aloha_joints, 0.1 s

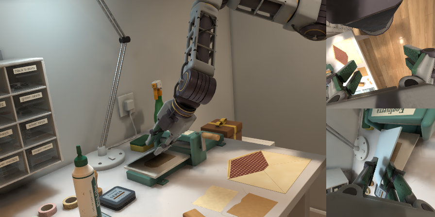R joints -52 136 20 97 80 -74 45, 565 -536 111, 1 -66 -75, 0 75 -66, 26. L joints 104 28 -79 121 110 -98 95, 352 -1 321, 0 0 -100, 0 100 0, 112. Torso joints 276. Camera 1187 75 444, -71 -66 -26, -66 75 -11
[1.817, 0.493, -1.381, 2.111, 1.915, -1.716, 1.664, 1.00, -0.909, 2.370, 0.346, 1.699, 1.392, -1.289, 0.784, 0.23, 0.276]

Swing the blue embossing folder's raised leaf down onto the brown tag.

[1.817, 0.493, -1.381, 2.112, 1.916, -1.715, 1.664, 1.00, -1.011, 2.422, 0.383, 1.685, 1.341, -1.323, 0.877, 0.23, 0.276]
